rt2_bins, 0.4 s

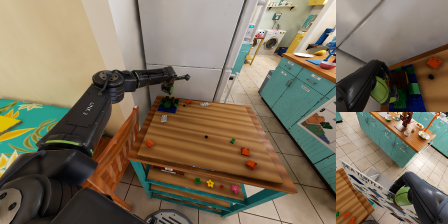R 477 -504 1289, 7 41 -91, 54 -78 -32, 0, tips 14 40 125, 18 53 126, 4 53 125, -13 51 122, -27 51 109. L 702 282 932, 0 0 -100, -87 -49 0, 15, tips 17 -26 107, 17 -68 108, 6 -44 73, -10 -40 65, -21 -39 57. Base. Head 24 41. Camera 101 32 1360, 69 30 -66, 40 -92 0

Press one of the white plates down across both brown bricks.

0 128 128 128 128 128 128 254 128 128 128 128 128 128 128 128 128 128 128 128 128 128 128 101 121 127 128 129 186 215 128 128 127 128 128 128 128 128 128 128 128 128 128 128 129 128 128 128 128 128
